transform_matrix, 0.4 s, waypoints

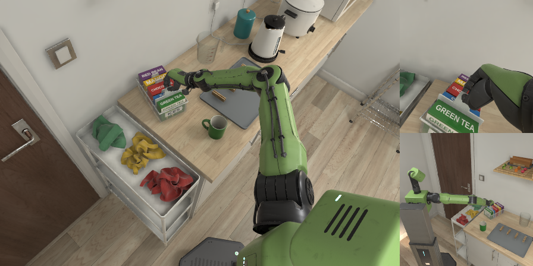R 432 -694 174, 34 -1 -94, 71 -66 26, 0, tips 17 45 121, 21 59 124, 4 56 123, -10 40 66. Base. Camera 280 38 1049, -1 -52 -85, -99 -14 10
matrix: 0.621 0.706 0.340 0.432 0.754 -0.657 -0.012 -0.694 0.215 0.264 -0.940 0.174; gripper: 0.000; thumb: 0.017 0.045 0.121; index: 0.021 0.059 0.124; middle: 0.004 0.056 0.123; ring: -0.010 0.040 0.066
base: 0.000 0.000 0.000

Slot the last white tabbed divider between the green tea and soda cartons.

matrix: 0.621 0.707 0.339 0.433 0.754 -0.657 -0.011 -0.694 0.215 0.262 -0.941 0.130; thumb: 0.018 0.057 0.115; index: 0.021 0.051 0.122; middle: 0.004 0.051 0.120
base: 0.000 0.000 -0.001
